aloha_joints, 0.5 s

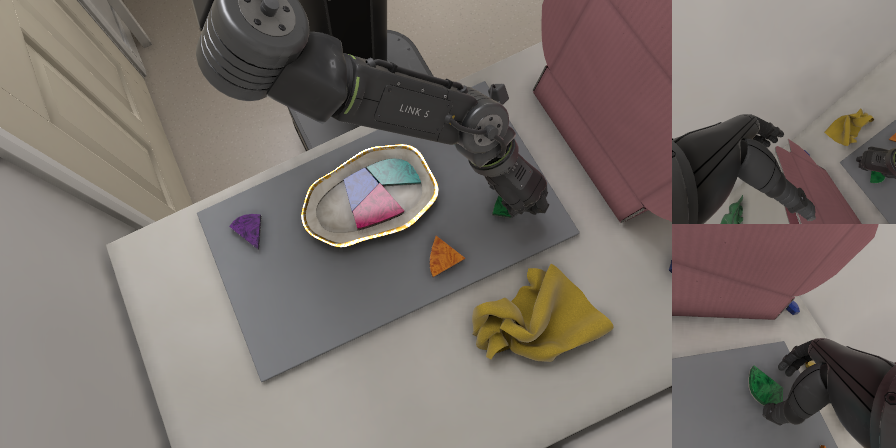R joints 91 14 -125 84 52 -32 68, 566 14 49, -1 0 -100, 84 54 -1, 45, tips 12 10 104, 20 68 105, 5 69 105, -8 34 56, -18 33 50. L joints 133 33 -115 99 92 -68 65, 558 112 402, 0 0 -100, -100 0 0, 81, tips 13 10 103, 18 -89 104, 3 -90 105, -11 -90 102, -24 -88 86. Torso joints 746. Base. Camera 715 -275 813, -28 2 -96, 41 91 -10
[2.323, 0.574, -2.009, 1.726, 1.602, -1.182, 1.127, 1.00, 0.013, 0.010, 0.103, 0.018, -0.089, 0.104, 0.003, -0.090, 0.105, -0.011, -0.090, 0.102, -0.024, -0.088, 0.086, 1.580, 0.249, -2.180, 1.472, 0.909, -0.550, 1.188, 0.56, 0.012, 0.010, 0.104, 0.020, 0.068, 0.105, 0.005, 0.069, 0.105, -0.008, 0.034, 0.056, -0.018, 0.033, 0.050, 0.746, 0.000, 0.000, 0.000]

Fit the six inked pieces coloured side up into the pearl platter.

[2.323, 0.574, -2.009, 1.725, 1.602, -1.182, 1.126, 1.00, 0.013, 0.010, 0.103, 0.018, -0.089, 0.104, 0.003, -0.090, 0.105, -0.011, -0.090, 0.102, -0.024, -0.088, 0.086, 1.561, 0.246, -2.171, 1.451, 0.903, -0.538, 1.164, 0.56, 0.012, 0.010, 0.104, 0.019, 0.068, 0.105, 0.005, 0.069, 0.105, -0.009, 0.035, 0.056, -0.017, 0.033, 0.050, 0.745, 0.000, 0.000, 0.000]
